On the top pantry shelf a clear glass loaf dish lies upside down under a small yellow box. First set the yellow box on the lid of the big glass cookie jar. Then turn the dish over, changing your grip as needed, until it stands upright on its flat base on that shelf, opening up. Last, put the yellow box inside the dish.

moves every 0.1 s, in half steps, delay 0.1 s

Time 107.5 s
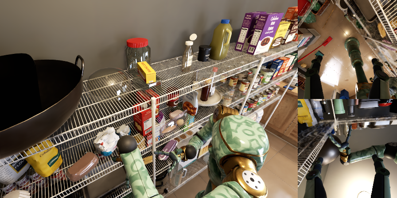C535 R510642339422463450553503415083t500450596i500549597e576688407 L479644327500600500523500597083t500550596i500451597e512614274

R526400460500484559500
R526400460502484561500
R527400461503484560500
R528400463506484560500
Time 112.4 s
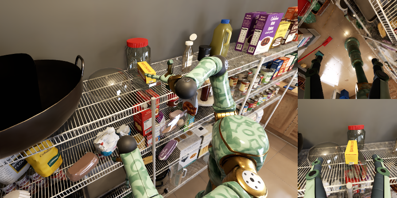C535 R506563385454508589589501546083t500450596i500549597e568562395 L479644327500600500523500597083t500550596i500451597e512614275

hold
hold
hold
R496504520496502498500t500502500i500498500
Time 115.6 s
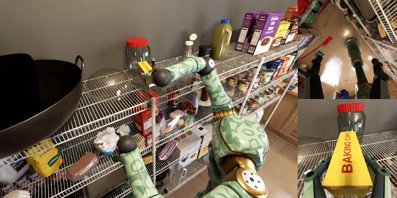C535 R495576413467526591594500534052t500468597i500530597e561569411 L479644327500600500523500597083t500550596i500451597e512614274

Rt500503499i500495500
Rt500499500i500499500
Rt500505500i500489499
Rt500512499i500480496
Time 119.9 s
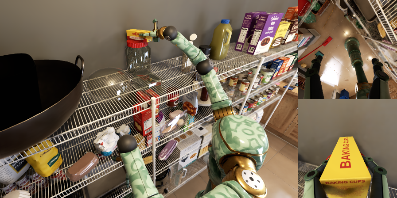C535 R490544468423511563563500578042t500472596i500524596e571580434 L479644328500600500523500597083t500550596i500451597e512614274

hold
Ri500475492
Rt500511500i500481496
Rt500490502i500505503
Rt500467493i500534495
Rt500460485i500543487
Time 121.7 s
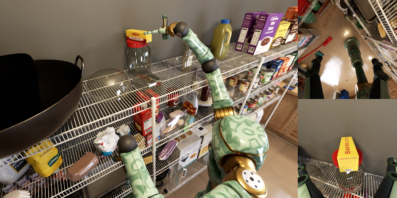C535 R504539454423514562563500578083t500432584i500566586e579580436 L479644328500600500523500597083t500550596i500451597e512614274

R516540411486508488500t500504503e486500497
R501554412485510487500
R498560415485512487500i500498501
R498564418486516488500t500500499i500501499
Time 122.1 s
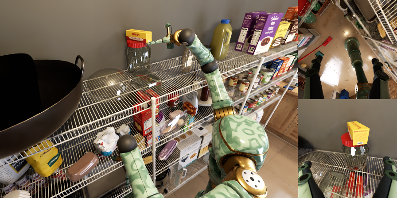C535 R505551436430528566569502573083t500436587i500563589e577579435 L479644328500600500523500597083t500550596i500451597e511614275

R496566422488516490500t500506504i500491505e474482472
R494568426491518490500t500502502i500496503e472482469
R494570429493520490500i500501499e464484467
R494568435495518494500i500504497e464486467
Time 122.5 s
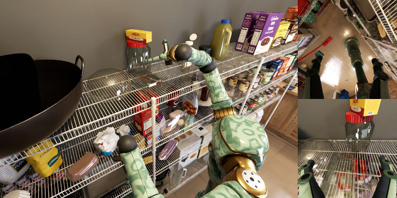C535 R504565421441537571577502563083t500439589i500558591e573576430 L479644327500600500523500597083t500550596i500451597e512614274

R497560443496516496500e475484464
R500550456499514496500e483482461
R503538468500512497500e489482467
R504522483e491490478 L506498500
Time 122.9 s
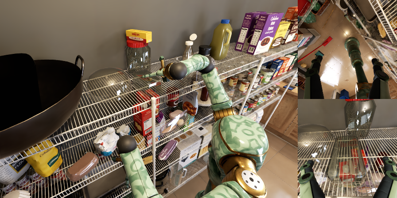C535 R503578409452540578585500553083t500438588i500562588e567571421 L479644327500600500523500597083t500550596i500451597e512614274

hold
hold
R503498503
hold
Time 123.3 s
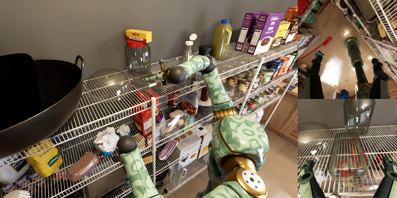C535 R503579408452541578585500552083t500438588i500562588e567571420 L479644327500600500523500597083t500550596i500451597e512614274

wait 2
R504500502
R503500503
hold
R504498502
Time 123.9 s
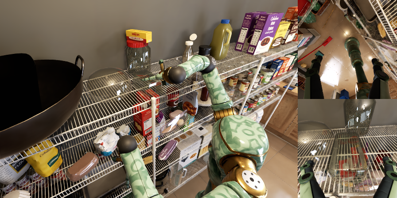C535 R502579409452541578585500553083t500438588i500562588e567571420 L479644327500600500523500597083t500550596i500451597e512614274

hold
R501500504497500500500
R495504513494500497500
R489510524490500495500
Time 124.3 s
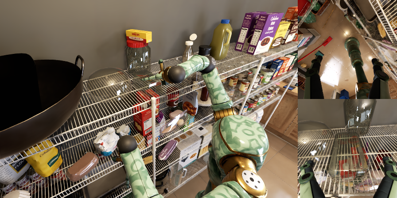C535 R502580410453543577585500553083t500438588i500562588e566571421 L479644327500600500523500597083t500550596i500451597e512614274

R485516533488498492500
R485520533489498494500
R488522525
R494522517499500499500
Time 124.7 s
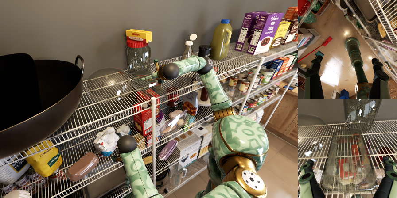C535 R498584416454550573585500553083t500438588i500562588e565574424 L479644327500600500523500597083t500550596i500451597e512614274

R498518507
R503512503
hold
hold
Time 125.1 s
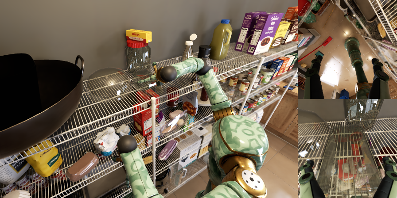C535 R497587417454550573585500553083t500438588i500562588e565576426 L479644327500600500523500597083t500550596i500451597e512614274

Rt500505503i500496503
hold
Rt500505503i500495503
Rt500498499i500496503
Ri500496503
Rt500503502
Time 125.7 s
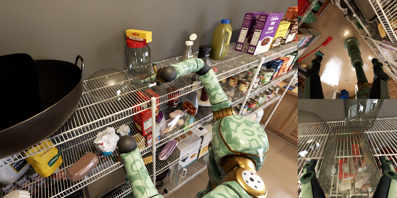C535 R497587417454550573585500553083t500440590i500558591e565576426 L479644327500600500523500597083t500550596i500451597e512614274

Rt500512506i500488505
Rt500519508i500478507
Rt500517507i500477507
R508498506t500517506i500476506
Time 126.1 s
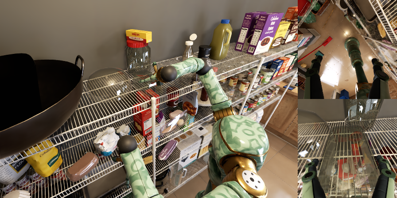C535 R497587417454550573585500553083t500448594i500552594e565576426 L479644327500600500523500597083t500550596i500451597e512614274

R517496509t500521506i500471506
R529494508500502500500i500473506
R541494503t500520506i500475505
R547494492500502500500
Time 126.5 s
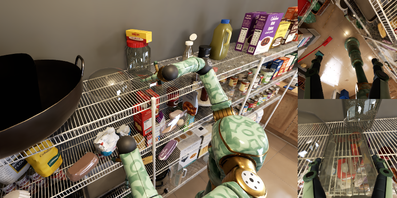C535 R499586418454550573585500553083t500449595i500548596e567576427 L478644327500600500523500597083t500550596i500451597e512614274

R549496479
R541498468
R531498460
R526498457
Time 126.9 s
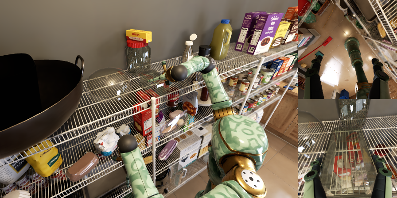C535 R509586413455551574585501552083t500450596i500549596e570574427 L479644328500600500523500597083t500550596i500451597e512614274

R522498456501500499500
R517500465
R514504479e499490487
hold
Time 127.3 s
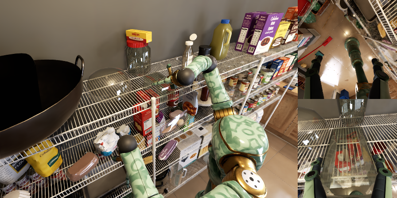C535 R513586406455550574586501552083t500450596i500549596e570571424 L479644327500600500523500597083t500550596i500451597e512614274

R506502497
hold
R506502497501500499500
hold
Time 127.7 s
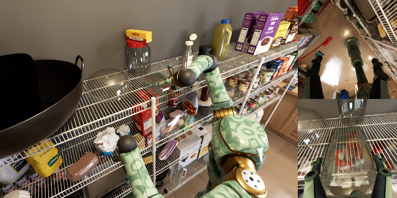C535 R513586405455550574586501552083t500450596i500549596e571571423 L479644328500600500523500597083t500550596i500451597e512614274

hold
R504498499500500500500
hold
R504500499
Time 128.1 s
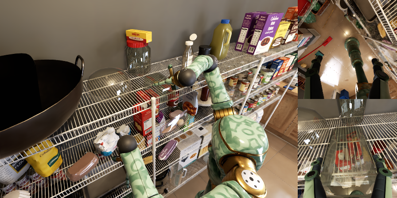C535 R513586405455550574586502551083t500450596i500549596e571571423 L479644327500600500523500597083t500550596i500451597e512614274

hold
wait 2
R501498499500500500500
hold
R503500497
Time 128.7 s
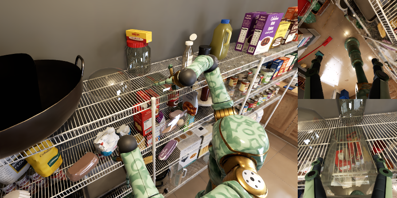C535 R513586405455550574586502551083t500451596i500550596e571571423 L479644327500600500523500597083t500550596i500451597e512614274

Ri500473505
Rt500511503i500484504
Rt500502500i500497501
Rt500498499i500501500
Rt500496498i500503499
Rt500492496i500506497
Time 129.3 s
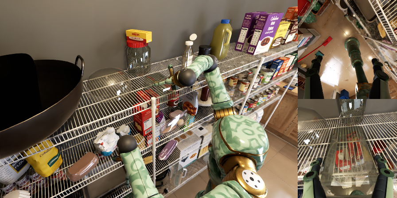C535 R513586405455551574586502551083t500448595i500553594e571571423 L479644327500600500523500597083t500550596i500451597e512614274

R504498499t500487492i500511493
Rt500492494
Rt500496497i500504497
hold
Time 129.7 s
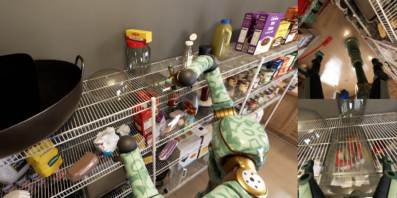C535 R513586405455550574586502551083t500438588i500562589e571571423 L479644327500600500523500597083t500550596i500451597e512614274

hold
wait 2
R509496495501498501500
R516490479504494502500
R526486463503490506500t500501500
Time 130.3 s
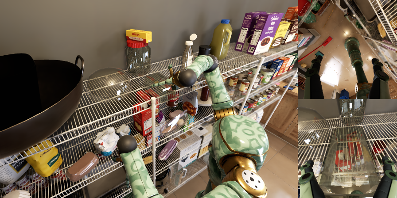C535 R513586404454550574585502552083t500438588i500562589e571571423 L479644327500600500523500597083t500550596i500451597e512614274

R533484448498488515500
R541488441493492525500
R542498439486504538500
R536508448477516546500 L503498500
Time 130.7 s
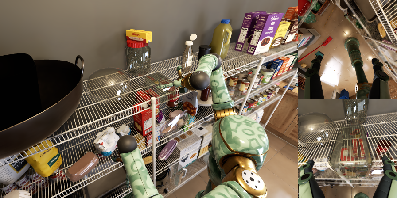C535 R521583392442544569581516557083t500439589i500562589e574567418 L479644327500600500523500597083t500550596i500451597e512614274

R524514467471522546500
R513518482468526545500e501490477
R509520492467528547500
R507522496470528547500
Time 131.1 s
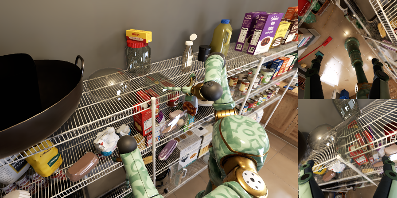C535 R525586385440538571576554535083t500439589i500562589e574564412 L479644327500600500523500597083t500550596i500451597e512614275

R506522500470528547500
R504522502471528548500
R503524506471526548500
R500522508474526551500
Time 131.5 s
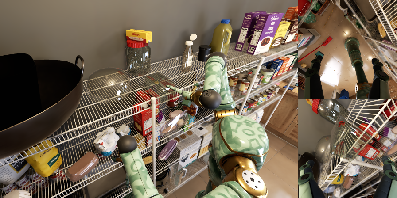C535 R525591385443533575555583506083t500439589i500562589e573563409 L479644327500600500523500597083t500550596i500451597e512614274

R495518515481524553500
R492514521491522552500e492496483
R489508524497520544500
R492504521502514531500
